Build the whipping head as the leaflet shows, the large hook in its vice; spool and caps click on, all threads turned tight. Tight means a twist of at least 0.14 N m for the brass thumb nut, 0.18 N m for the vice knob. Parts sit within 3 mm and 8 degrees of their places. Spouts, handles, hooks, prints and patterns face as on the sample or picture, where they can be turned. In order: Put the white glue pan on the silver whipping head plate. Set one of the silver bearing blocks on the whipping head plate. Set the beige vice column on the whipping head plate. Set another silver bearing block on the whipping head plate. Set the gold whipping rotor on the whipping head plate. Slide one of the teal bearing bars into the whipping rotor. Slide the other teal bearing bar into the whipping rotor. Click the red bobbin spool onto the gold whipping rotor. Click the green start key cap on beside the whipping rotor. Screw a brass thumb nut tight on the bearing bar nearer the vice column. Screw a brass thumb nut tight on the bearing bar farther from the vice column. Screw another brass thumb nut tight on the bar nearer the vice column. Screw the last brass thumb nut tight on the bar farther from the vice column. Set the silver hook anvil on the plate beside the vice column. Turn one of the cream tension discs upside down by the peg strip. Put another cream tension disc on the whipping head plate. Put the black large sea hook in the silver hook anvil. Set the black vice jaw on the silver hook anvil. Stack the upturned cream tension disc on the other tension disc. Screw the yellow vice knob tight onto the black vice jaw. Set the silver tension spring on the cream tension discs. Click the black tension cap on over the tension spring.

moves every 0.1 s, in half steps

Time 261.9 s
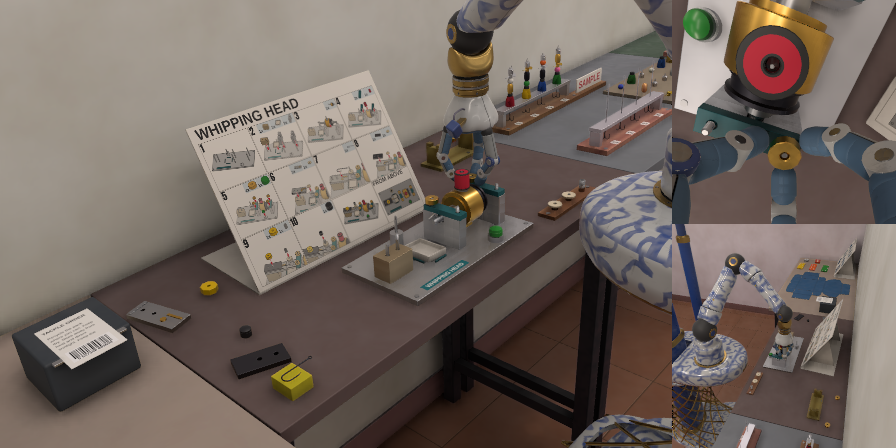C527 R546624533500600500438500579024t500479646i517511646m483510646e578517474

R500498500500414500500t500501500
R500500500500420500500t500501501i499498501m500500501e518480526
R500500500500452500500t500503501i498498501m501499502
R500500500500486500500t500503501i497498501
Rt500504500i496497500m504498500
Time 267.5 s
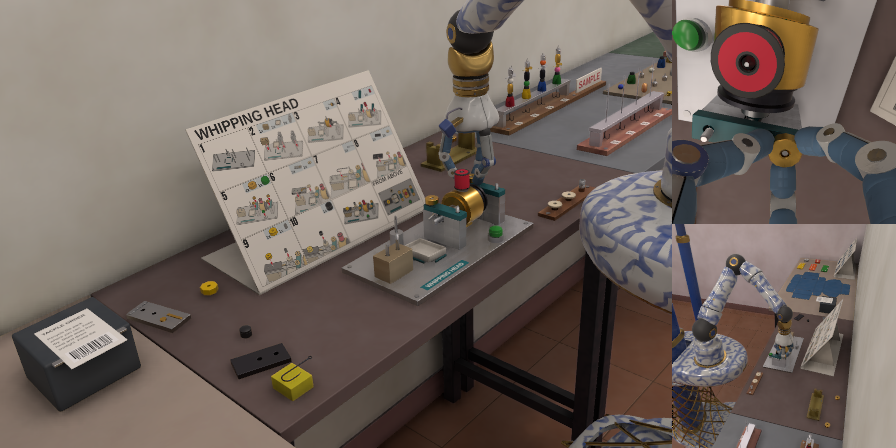C527 R547624533500600500461500592015t500484646i515508646m488506646e576518472

R498502499500554500500e485522479
R496502499500536500500
hold
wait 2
R500500500500500500500
hold
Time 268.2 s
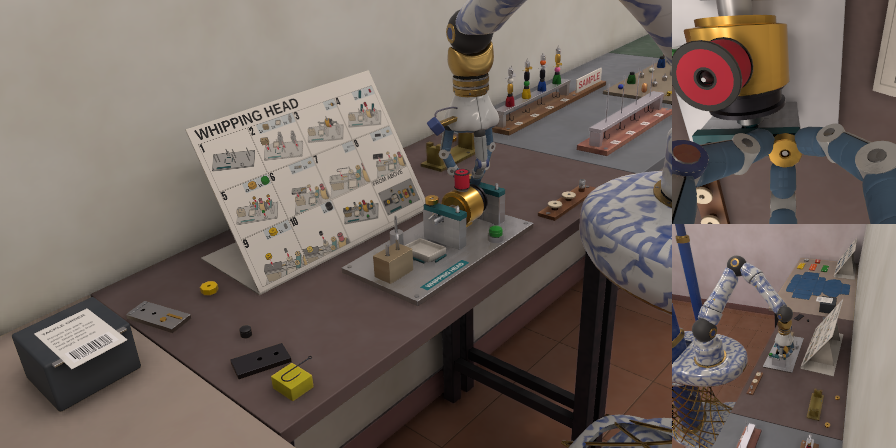C527 R547624533500600499481501598015t500484646i515508646m488506646e574521469

Rm523491486
hold
R498500499t500510495i486491492m514494492
R498502499500498500500t500502499i497498499m502499499
R496502499502494501500t500499500i501500500m499500500
R496502499502488501500t500498500i501500500m499500500
R498502499500474500500t500498500i502500500m499501500
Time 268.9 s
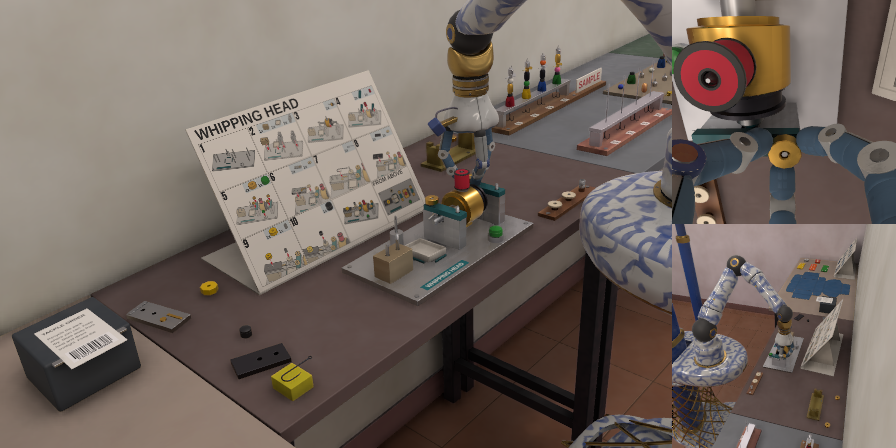C527 R546624533500600500477500597019t500483646i516509647m485507647e575521469

R498502501500448500500t500497500i502501500m499501499
R499502502499424502500t500494501i504502500m496504499e516478523
R500500500499414502500t500493501m495505499
R500500500500412500500i501501500m498503500
R500500500502412501500t500496502m500501501
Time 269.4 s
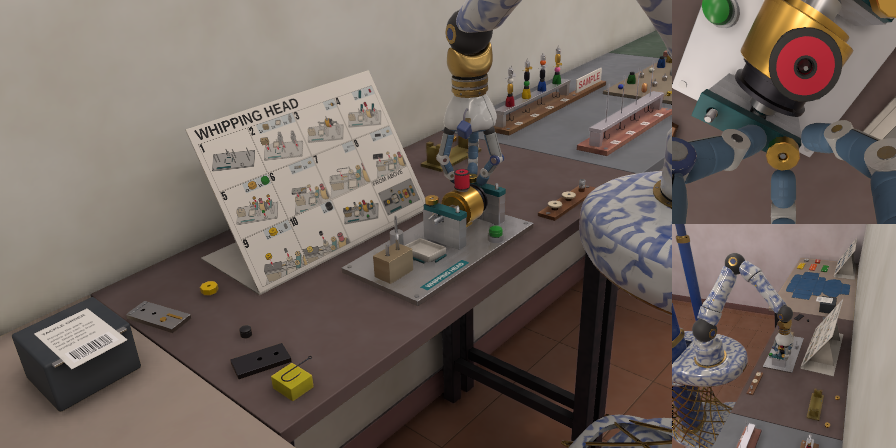C527 R546625533500600500424500565030t500477646i520511647m480511646e579515476

R500500500500428500500t500502501i496498500m503499501e514484523
R500502500500462500500t500503501i495498500m504498500
R498502501500492500500t500504500i495497500m504497500
Rt500505500i495497500m504497500
Rt500505500i495497500m504497500
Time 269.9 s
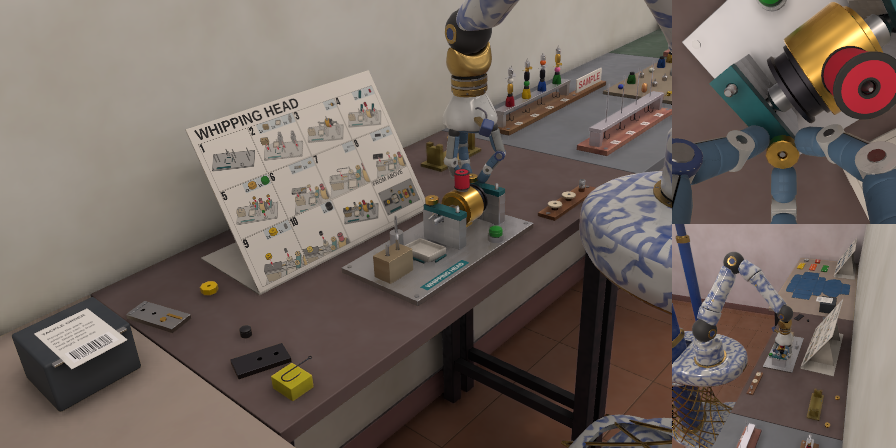C527 R546624533501600500407501538020t500481646i515508647m484509647e581513478

R500502500t500502501i499500500m501500500
Rt500505497i492495495m508496495
Rt500511494i483490489m517491490
R502502501t500517490i476486483m523486484
R504502501499510502500i478487485m522487486
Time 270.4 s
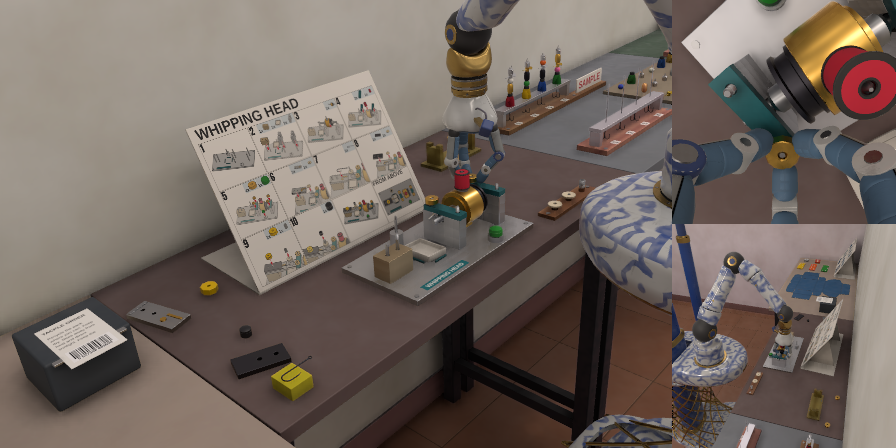C527 R546625533500600500408500538016t500483645i513508646m486509646e581513478

R504500501500526500500t500516492
R502500501500542500500
R502500501500552500500e487514480
R502500501500558500500
R502500501501558498500m519485487
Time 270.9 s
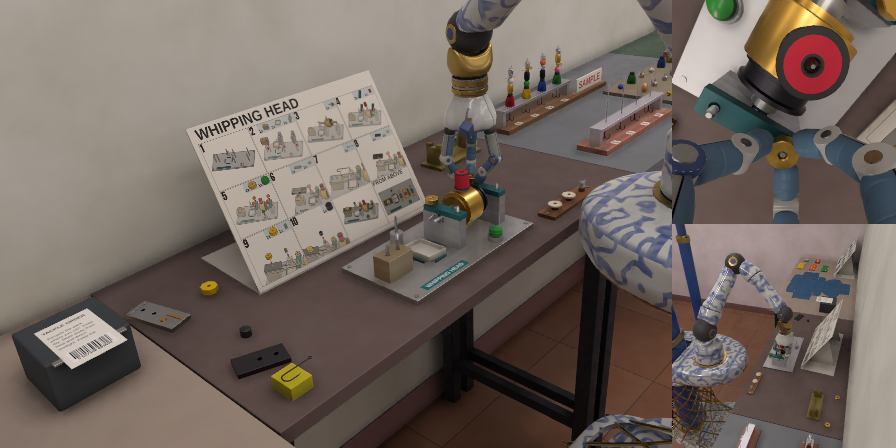C527 R546625533500600500430500572015t500483645i513507646m487509646e579516475

R502500499500558500500
R502500499500558500500
R502500499500558500500e484520477
R502500499501558498500
R502500499501548498500
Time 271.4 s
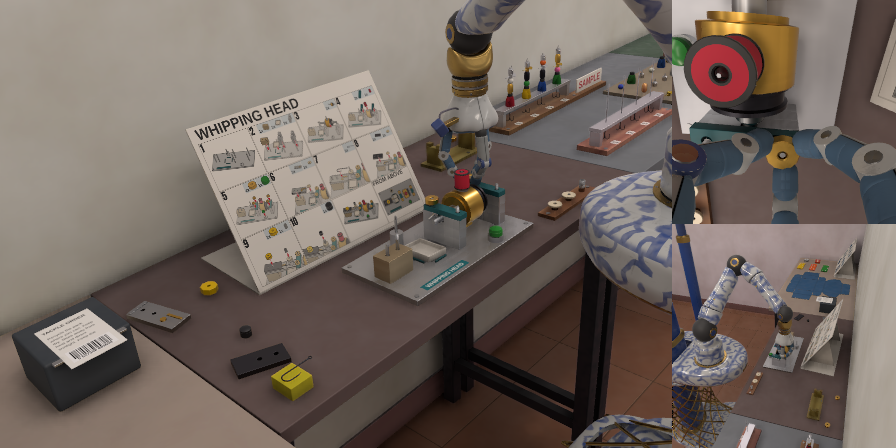C527 R546625533500600500474500596015t500483645i513508646m487509646e575520470

R502500499500528500500
hold
hold
R500500500
hold
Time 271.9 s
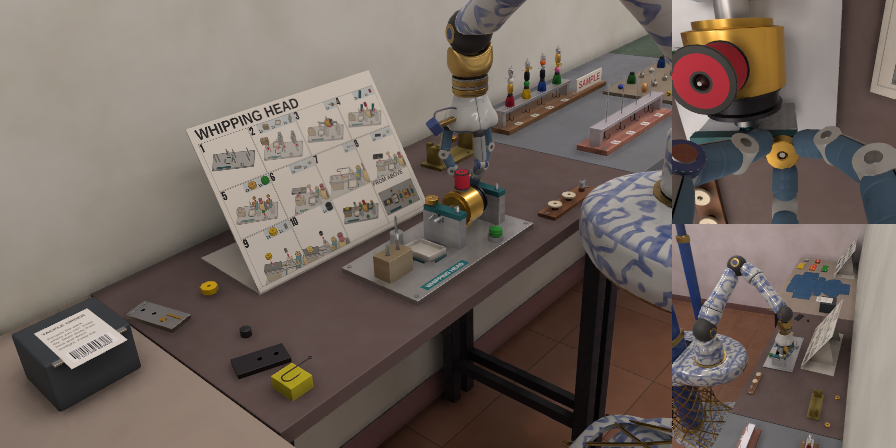C527 R546625533500600500481500598015t500483645i513508646m487508646e574521469

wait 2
Rt500515493i479487486m518486488
R502500499500498500500t500507497i489493494m509493495
R502500499500494500500t500499500i500500501m501500500
R502502499500490500500i501500500m499501500
R502502499500482500500t500498500i501500500
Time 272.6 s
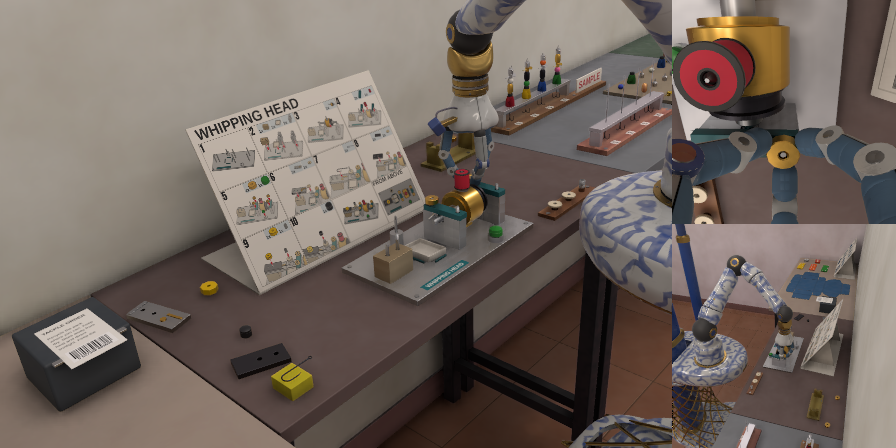C527 R546625533500600500476500597019t500482645i514509647m485509646e575521470

R502502499500456500500t500498500i501500499m499501499
R500500500500430500500t500496500i502501499m498501499
R500500500500416500500t500495500i503500499m497502500e518478524
R500500500500414500500t500497500i501499499m499500500
R500500500500414500500i500499500
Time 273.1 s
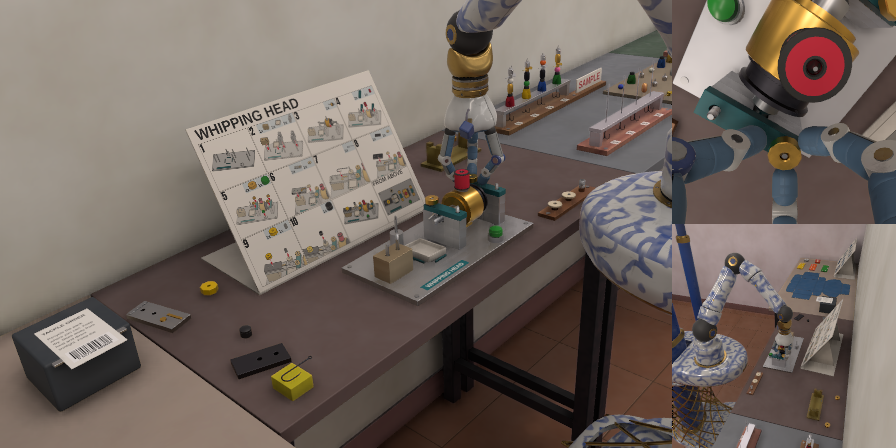C527 R546625533500600500422500563025t500478645i517510646m483511646e579516475

R499500502499420502500t500499502m500499501e518480526
R500500500499450502500t500501502i497498501m502498501
R500500500500484500500t500502501m503498500
R500502500500502500500t500503501i496497500m504498500
Rt500504500i500500499m501500500
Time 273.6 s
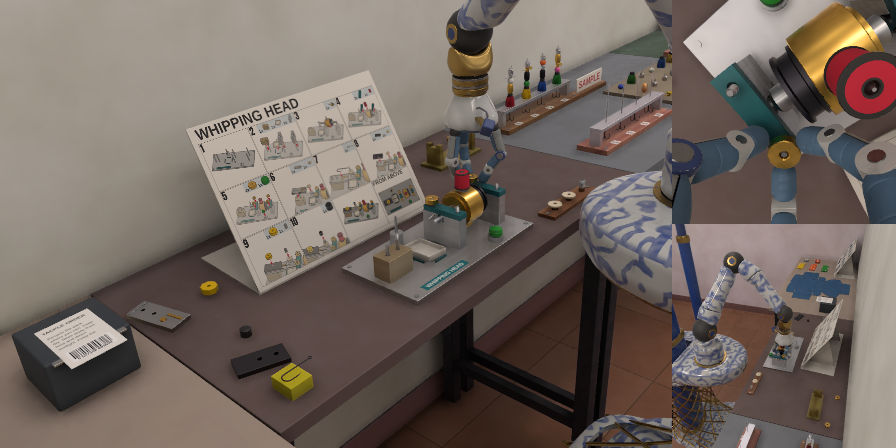C527 R546624533500600500407500538021t500480647i515509648m485509647e581513479

Rt500504500i500500499
Rt500505500
Rt500504500
Rt500502499i496497498m504497498
R499502502502504501500t500508496i487492493m513491493
Rt500515492i479487487m521487487
R500502500500504500500t500517491i477487486m522487486
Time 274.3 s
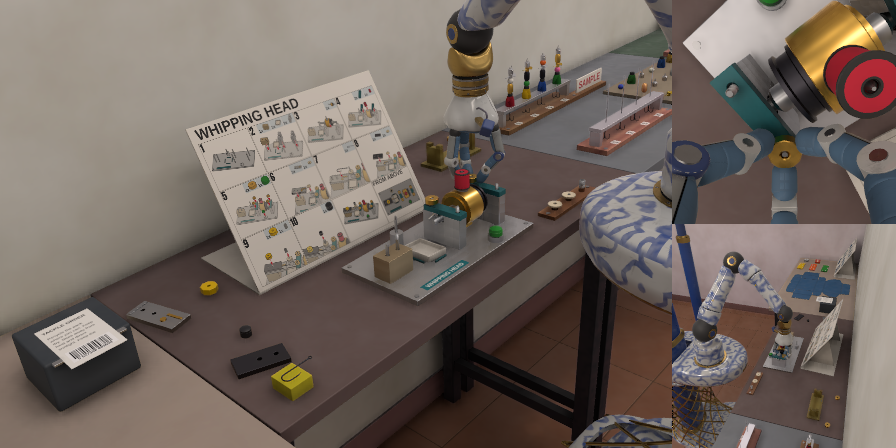C527 R546624533500600500408500539017t500484646i515509646m486508646e581513478

R500502500500504500500
R500502500500506500500
R500502500500518500500
R500502500500534500500
R500502500500548500500
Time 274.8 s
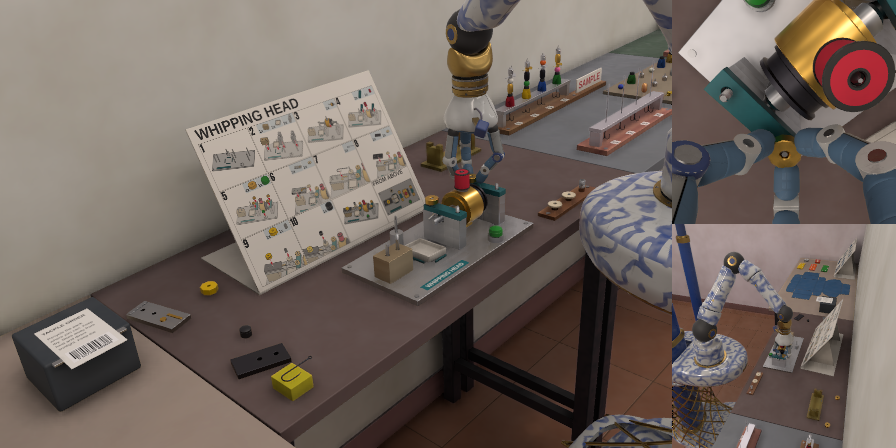C527 R546625533500600500414500550016t500485646i515508646m488510646e580514477

R500502500500554500500m519485486
R500502500500556500500e485516479
R500502500500558500500
R500502500500560500500
R500502500500558500500e485518479
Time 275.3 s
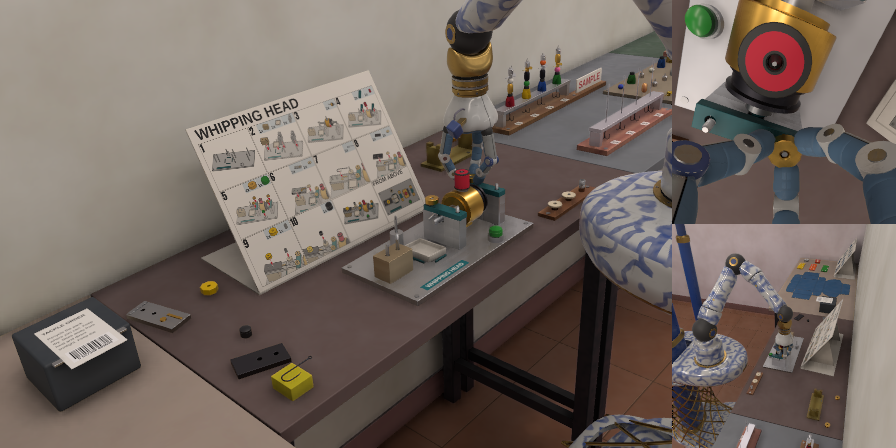C527 R546625533501600500448500585016t500485646i515508646m488509646e577518473

R500502500500558500500m518485487
R500502500500556500500
R500502500500536500500
hold
R500502500502504501500
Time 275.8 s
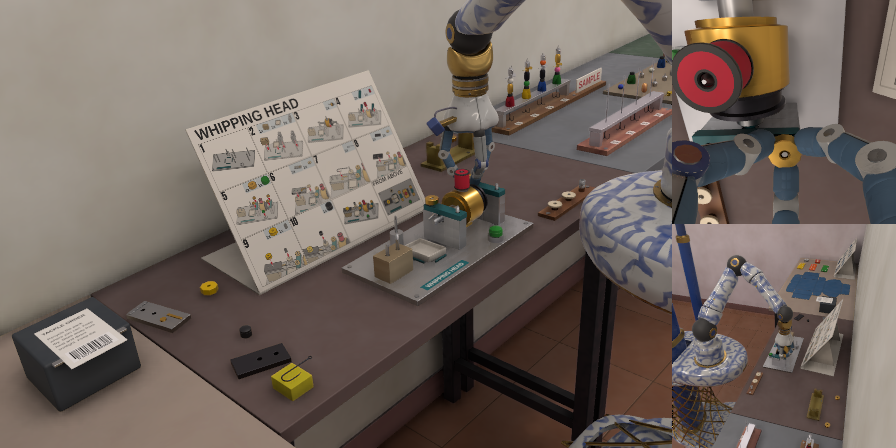C527 R546625533500600499480501598015t500485646i515508646m488509646e575521470

hold
hold
R500502500500498500500t500512494i482491490m514488491
R500502500500496500500t500504498i494497497m505496497
R500502500500492500500t500499500i501500500m499500500
